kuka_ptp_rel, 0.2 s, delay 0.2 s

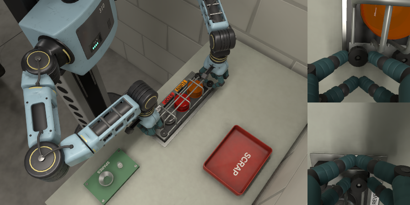R joints 75 59 -81 128 -99 91 83, 373 -187 48, 0 0 -100, -97 26 0, 0, tips 19 -10 127, 19 3 125, -19 18 131, -19 -18 131. L joints 88 26 -93 83 88 -85 41, 522 93 48, 0 0 -100, -97 26 0, 21, tips 18 18 130, 19 -19 131, -19 -6 127, -19 7 127. Torso joints 678. Base. Camera 596 -530 927, -24 44 -87, 91 40 -5

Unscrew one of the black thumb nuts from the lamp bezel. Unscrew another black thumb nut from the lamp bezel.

R: PTP_REL {A1 -1.61, A2 -0.47, A3 0.97, A4 0.98, A5 -0.74, A6 0.36, A7 26.12}
R: GRIP(27.4)
R: SET_thumb({thumb_x 0.0, thumb_y 2.4, thumb_z 0.1})
R: SET_index({index_x 0.0, index_y -3.2, index_z -0.2})
R: SET_middle({middle_x 0.0, middle_y -2.2, middle_z 0.0})
R: SET_ring({ring_x 0.0, ring_y -0.9, ring_z 0.0})
L: PTP_REL {A1 -0.29, A2 -2.05, A3 -0.02, A4 -2.90, A5 -0.11, A6 0.15, A7 -25.81}
L: GRIP(27.1)
L: SET_thumb({thumb_x 0.0, thumb_y -1.8, thumb_z 0.5})
L: SET_index({index_x 0.0, index_y 2.6, index_z 0.1})
L: SET_middle({middle_x 0.0, middle_y -1.7, middle_z 2.1})
L: SET_ring({ring_x 0.0, ring_y 1.4, ring_z 2.0})
SET_torso({t1 2.2})
